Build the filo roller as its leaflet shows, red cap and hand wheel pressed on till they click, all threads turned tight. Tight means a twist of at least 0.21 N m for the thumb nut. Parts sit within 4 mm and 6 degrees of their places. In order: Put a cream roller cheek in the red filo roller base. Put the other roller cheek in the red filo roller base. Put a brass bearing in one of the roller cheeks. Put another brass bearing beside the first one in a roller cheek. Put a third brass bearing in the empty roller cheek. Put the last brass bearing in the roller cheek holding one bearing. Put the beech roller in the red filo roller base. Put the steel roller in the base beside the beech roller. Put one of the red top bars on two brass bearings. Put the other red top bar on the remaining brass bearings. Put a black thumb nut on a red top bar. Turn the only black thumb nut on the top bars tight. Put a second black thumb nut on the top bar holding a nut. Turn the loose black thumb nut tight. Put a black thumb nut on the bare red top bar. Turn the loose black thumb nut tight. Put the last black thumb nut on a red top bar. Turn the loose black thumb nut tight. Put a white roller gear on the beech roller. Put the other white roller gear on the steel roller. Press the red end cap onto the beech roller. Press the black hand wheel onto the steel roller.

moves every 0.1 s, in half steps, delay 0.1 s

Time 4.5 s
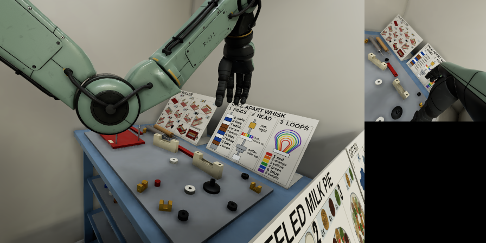C514 R538509385500600500549500587115t519487648i527625649m505626650r484626645e471512331

hold
B499500503
B498500512
B496500525
R498500502 B494500536
R495500503 B492500545
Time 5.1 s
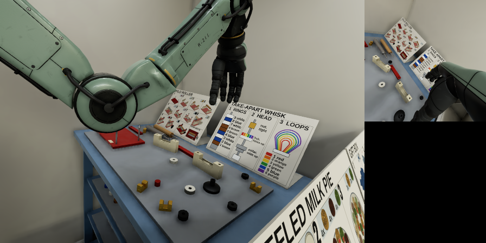C514 R532509391500600500545500589115t519487648i527625649m505626650r484626645e469512333

B490500552
R498498502 B489499558
B489499561
B489499560
B489499556
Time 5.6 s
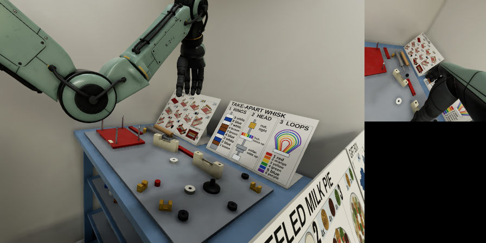C514 R503509413500600500525500597115t519487648i527625649m505626650r484626645e455512343

B490500552
B492500544
B494500535
R502502500 B496500525
R502502498 B498500513
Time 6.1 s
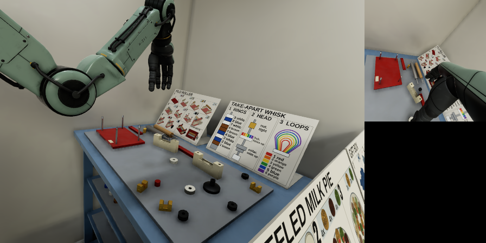C514 R477509426500600500508500600115t519487648i527625649m505626650r484626645e441512349

R504500499 B503500506
B513500510
B526500519
R496504509 B537501529
B546501536
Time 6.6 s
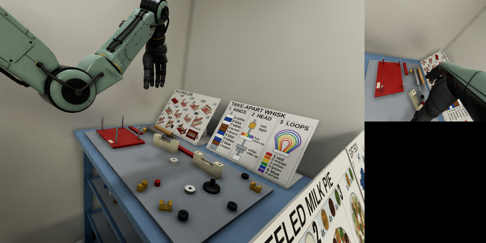C514 R470508437500600501503499600115t519487648i527625649m505626650r484626645e437512356

B551502540
B553502542
R498498498 B551502540
B547501536
B539501530
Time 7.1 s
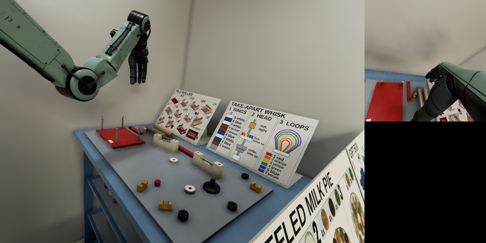C514 R442509476500600500487500599115t519487648i527625649m505626650r484626645e423511390

B528501522
B515500512
R504496491 B504500501
R506494489 B500500493
B500500486
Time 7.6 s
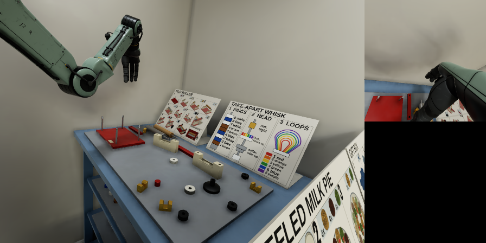C514 R432509489500600500482500598115t519487648i527625649m505626650r484626645e415511405

B501500479
R499504506 B502500473
R502502502 B503500466
B503500460
B503500455
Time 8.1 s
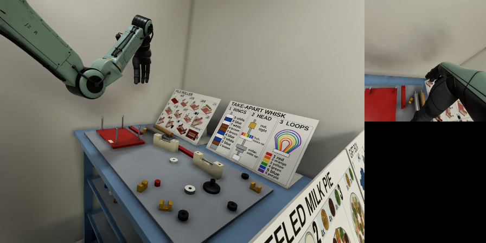C514 R449509485500600500492500600115t519487648i527625649m505626650r484626645e423511403

B503500450
R500500500 B504500445
B505500441
B505500438
B504500436
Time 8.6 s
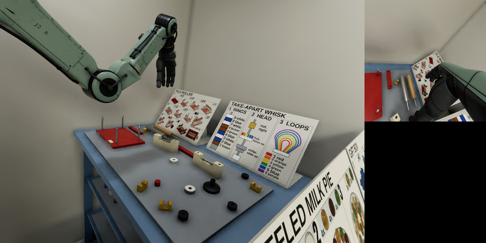C514 R482509470500600500513500599115t519487648i527625649m505626650r484626645e439511396

R500500498 B505500434
B505500432
R500500500 B505500432
B505500433
B505500434
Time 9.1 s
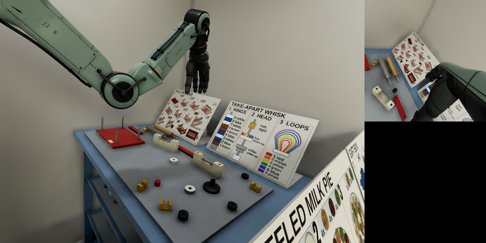C514 R518509443500600500537500593115t519487648i527625649m505626650r484626645e457511382

B505500435
B505500438
B504500442
B504500446
B504500450
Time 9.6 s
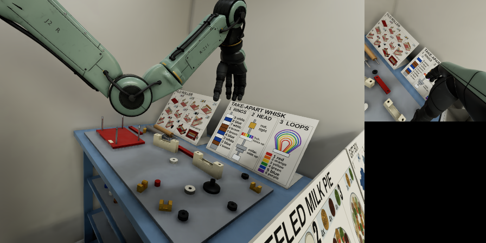C514 R544509410500600500558500581115t519487648i527625649m505626650r484626645e471511365

B504500455
R500500502 B503500461
B502500466
R498500502 B502500473
B502500480
